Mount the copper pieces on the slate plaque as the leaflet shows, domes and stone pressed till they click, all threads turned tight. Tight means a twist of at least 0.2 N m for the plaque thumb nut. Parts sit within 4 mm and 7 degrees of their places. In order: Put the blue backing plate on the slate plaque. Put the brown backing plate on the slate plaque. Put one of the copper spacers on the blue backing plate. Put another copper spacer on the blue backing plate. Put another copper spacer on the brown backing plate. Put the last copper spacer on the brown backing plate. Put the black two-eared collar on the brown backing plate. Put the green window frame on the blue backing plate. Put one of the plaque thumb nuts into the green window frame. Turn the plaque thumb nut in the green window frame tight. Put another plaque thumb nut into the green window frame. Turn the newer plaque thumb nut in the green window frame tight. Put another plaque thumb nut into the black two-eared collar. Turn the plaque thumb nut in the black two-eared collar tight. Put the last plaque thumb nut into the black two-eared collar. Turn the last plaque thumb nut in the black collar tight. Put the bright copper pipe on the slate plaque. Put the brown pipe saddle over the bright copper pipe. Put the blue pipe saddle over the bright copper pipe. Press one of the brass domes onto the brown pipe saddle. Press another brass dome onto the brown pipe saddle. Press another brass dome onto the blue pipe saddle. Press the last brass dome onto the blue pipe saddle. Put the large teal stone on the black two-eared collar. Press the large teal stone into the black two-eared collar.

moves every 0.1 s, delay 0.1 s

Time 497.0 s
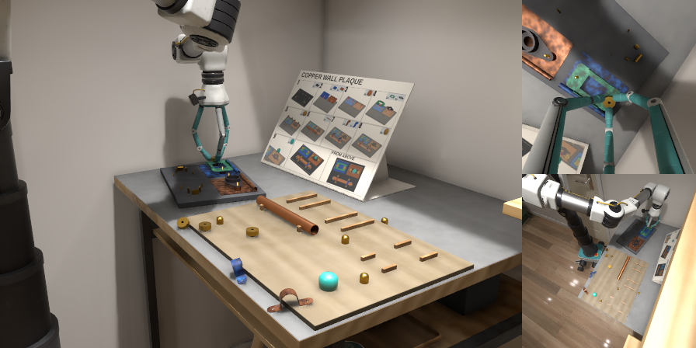C516 R468587586500600500465500594019t500485699i514507699m486508699e476495496

R499499501500576499500
R499499500500576499500
R499499500500576500500e494511498
R499499500500576500500
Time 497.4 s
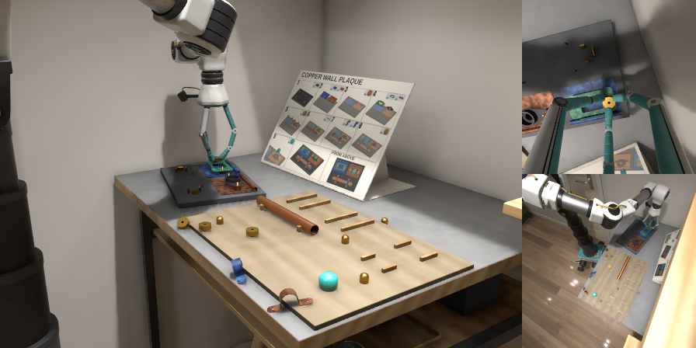C516 R467588586500600500559500581019t500485699i513507699m486508699e473499495

R499499500500576500500
R499499500500576499500
R499499500500575499500e490511499
R499499500500575499500
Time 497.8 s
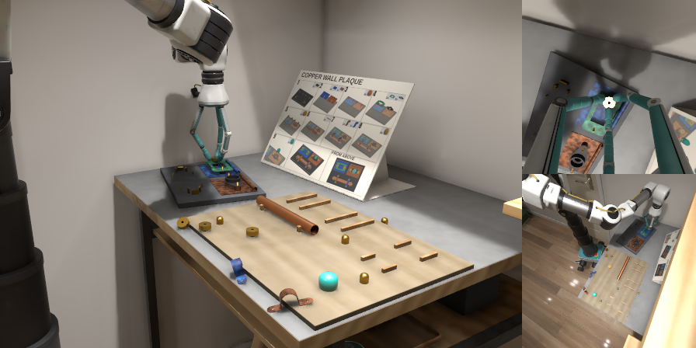C516 R468588586500600500599500516019t500485699i513507699m486508699e471503495

R499499499500575499500
R499499499500576500500e489512499
R499499499500563500500t500507498i491497497m508494497
R499498499500539499500t500501500i499500500m499500500
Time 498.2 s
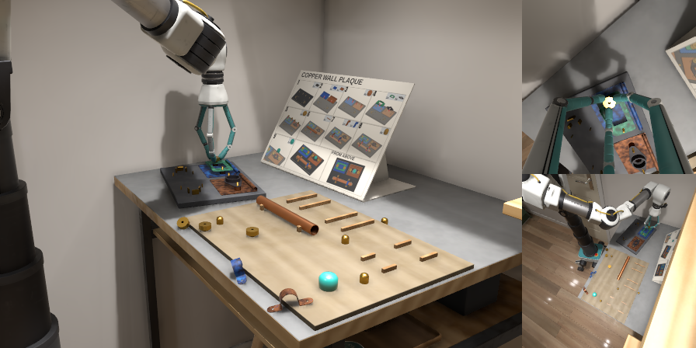C516 R468588586500600500568500426019t500485699i514508699m486508699e467508494

R499497499t500499500i501500500
Rt500498500i501501500m499501500
R499498499500501500500t500498500i501502500m498501500
Rt500498500i501502500m498501500
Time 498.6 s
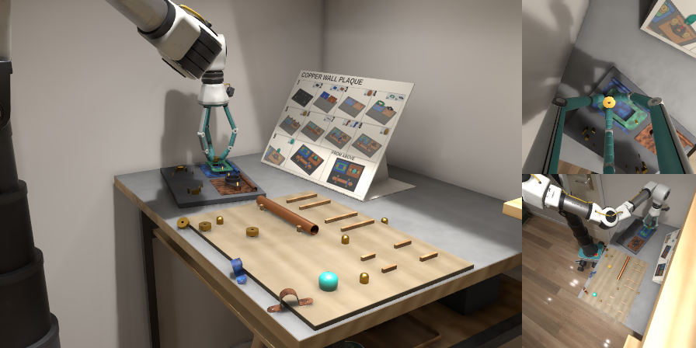C516 R468587586500600500548500413023t500482699i516508699m484509699e466509494

Rt500498500i502501500m498501500
hold
R498499500500496500500t500498500i502501500
R498498500500476500500
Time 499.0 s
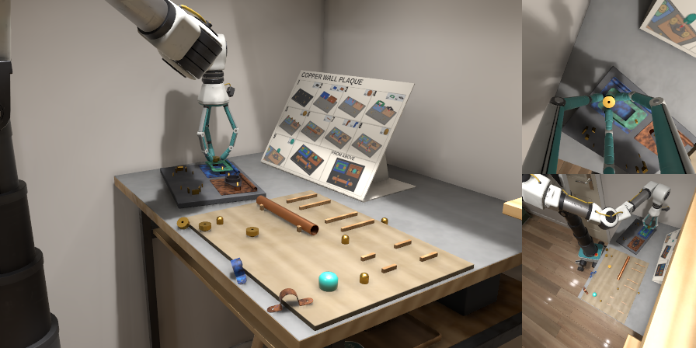C516 R468587586500600500549500413028t500480699i518510699m482510699e466509494

R499497500500453500500
R499496500500436500500m499501500e511486502
R499497500500428500500e513484502
R498498500500426500500
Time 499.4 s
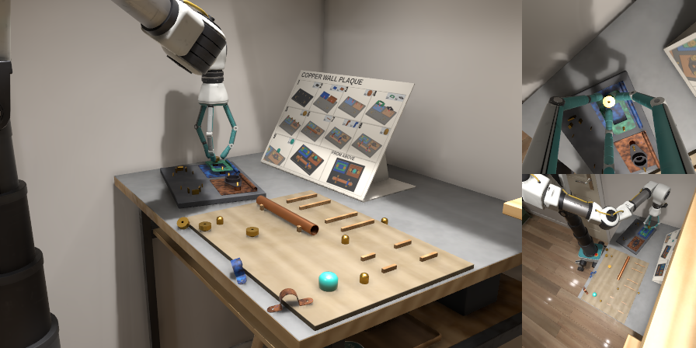C516 R468587586500600500591500459030t500479700i519511699m481511699e469505495

R499499499500426500500
R499499499500426500500e509486502
R499499500500426500500
R498499500500426500500
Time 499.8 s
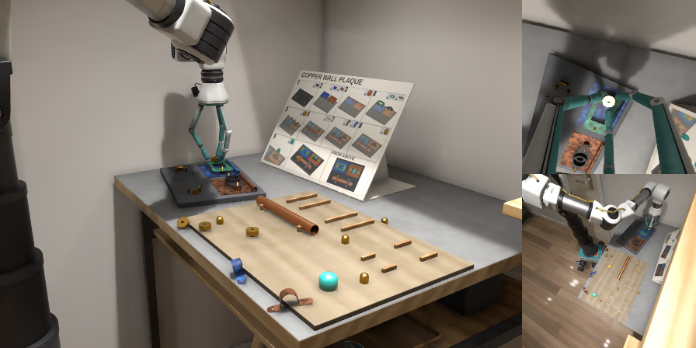C516 R468587586501600500590499544030t500479700i519511699m481511699e473501495

R498499500500426500500
R499498499500426500500e507486504
R499499499499425500500
R499498500499425500500
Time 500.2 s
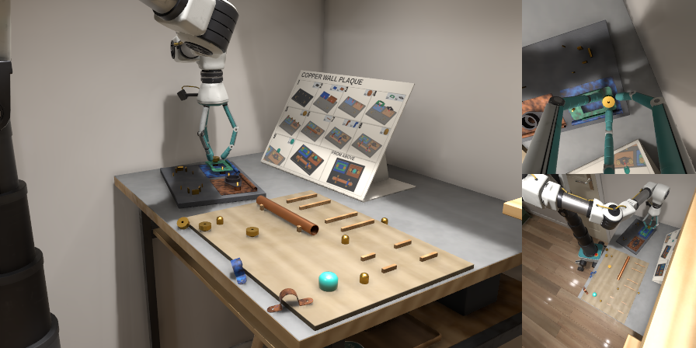C516 R468587586501600500525499597030t500479700i519511699m481511699e475496495

R498499500499426500500
R499498500500426500500e503488504
R499499499500426500500
R499499499500425500500
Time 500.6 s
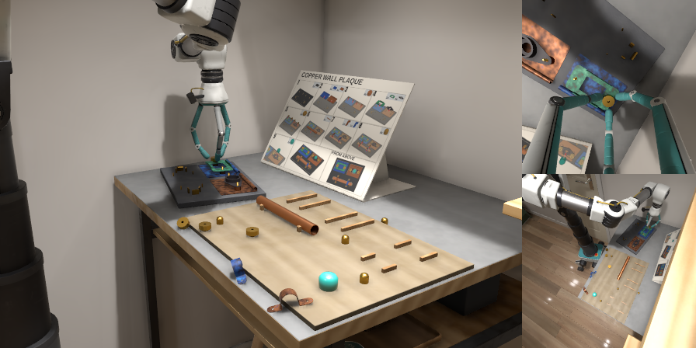C516 R468587586500600500442500581030t500479700i519511699m481511699e477493496

R499499500499425500500
R498499500499426500500e500490505
R499499500500426500500
R499498500500426500500
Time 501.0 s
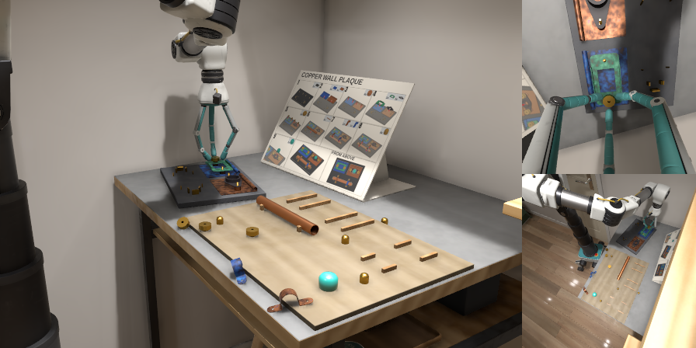C516 R468587586500600500402500518030t500479700i519511699m481511699e477491497

R499499499500426500500
R498498499500425500500e500492504
R498499499500425500500t500503500i498499500m502499500
R499500500500425500500t500505500i496498500m507496500
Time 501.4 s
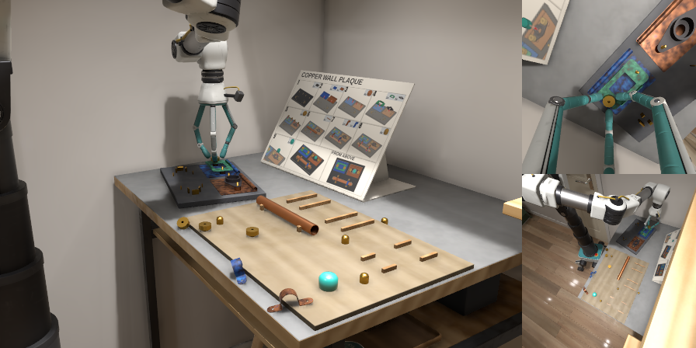C516 R468586586500600500430500428030t500479699i518510699m481511699e478487498

R499502500500430500500t500505500m508495500
R499502500500450500500t500505500i496498500m504498500e498496503
R499501500500477500500t500502499i498499499
R499501499500514500500t500508497i490494496m510496496
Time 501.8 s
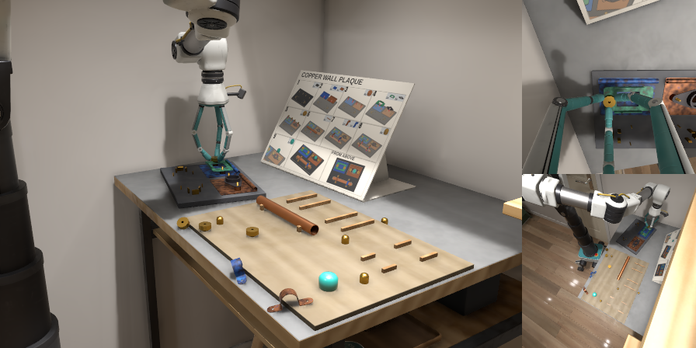C516 R468587586500600500485500401022t500483700i515509700m485508700e478486499

R499500499500545500500t500514495i483489493m519491492
R499500499500564500500t500518494i478487491m524487490
R499499499500572499500t500512496i484493495m515490494e498506499
R499499499500574499500i484495494
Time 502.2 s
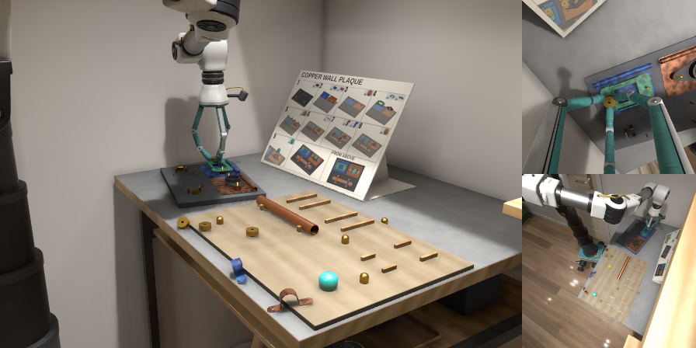C516 R468588586500600500432500427019t500485699i515506699m488509699e477488498

R498499499500574500500t500513496i481494494m516487493
R498499499500574500500t500515495i479493492m518486492
R498499500500574500500t500517494i477492491m521485490e495507501
R498499500500575500500
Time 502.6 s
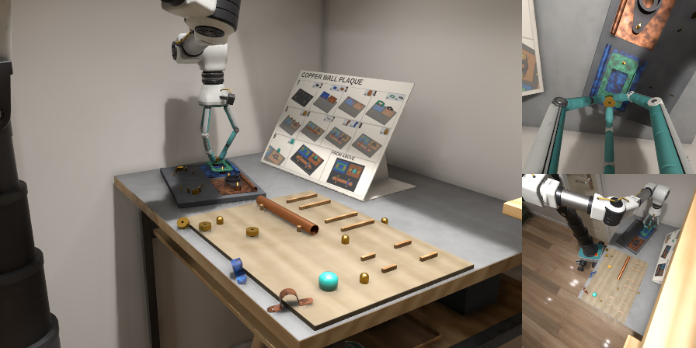C516 R468588586500600500400500505018t500485699i514507699m487508699e477490497

R498499500500575500500t500516494
R498499500500575500500
R498499500500574500500e496508499
R498499500500574500500
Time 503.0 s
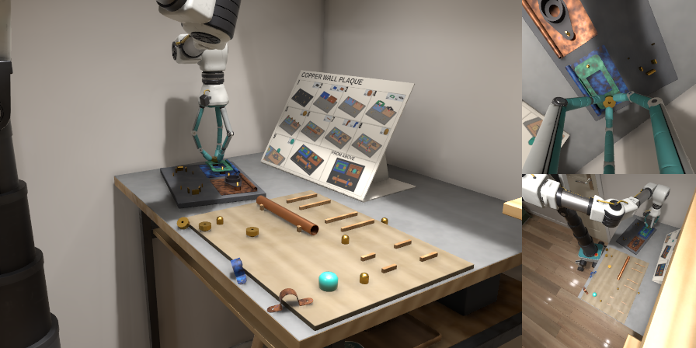C516 R468588586500600500432500573018t500485698i514507699m487508699e476493497

R498499500500574499500
R498499501500575500500i477493492
R498499501500575500500t500513496i480495494m518487493e494510499
R499499501500575500500t500512497i482497495m515489494
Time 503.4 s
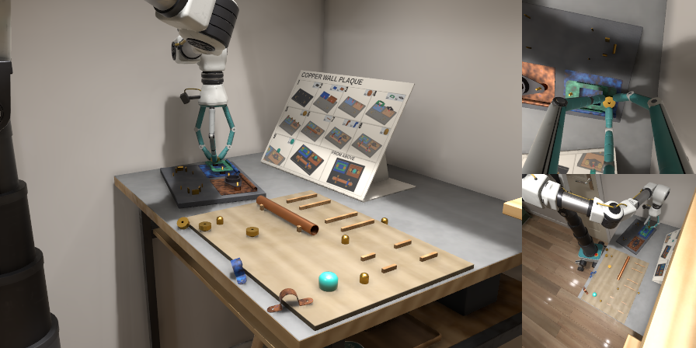C516 R468588586500600500523500597018t500485699i514507699m486508699e474497496

R499499500500574499500t500514495i481495493m518488492
R499499500500574499500t500516494i479494492m521486490
R499499500500574499500t500517494i478493492m523485490e492511497
R499499500501575500500t500513496i480495493m519487492
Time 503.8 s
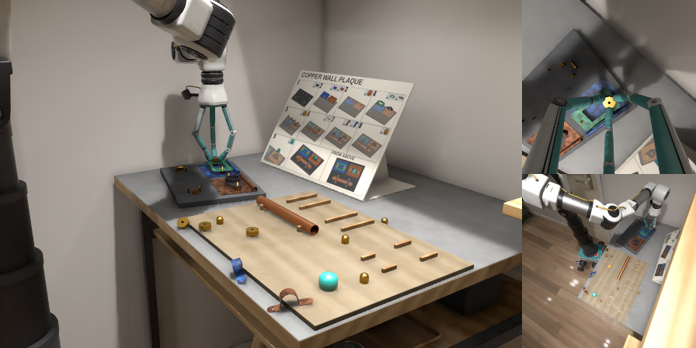C516 R467588586500600500589500546018t500485698i514507699m486508699e472501495

R499499500500575500500t500510497i483497495m514488494
R499499500500575500500t500511497i482498494m516487493e490511499
R499499500500575500500t500510497i483499495m515487493
R499499500500575499500
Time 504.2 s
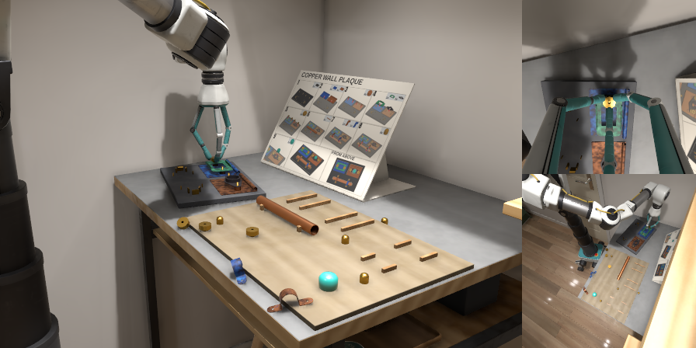C516 R468588586500600500596500471019t500485699i514507699m486509699e470504495

R499499500500571499500t500508498i487498496m511490495e488511500
R499499499500550499500t500502500i495500499m504496499
R499498499500527500500t500499500i500502500m499498500
R499498499500510500500t500498500i500503500m497498500
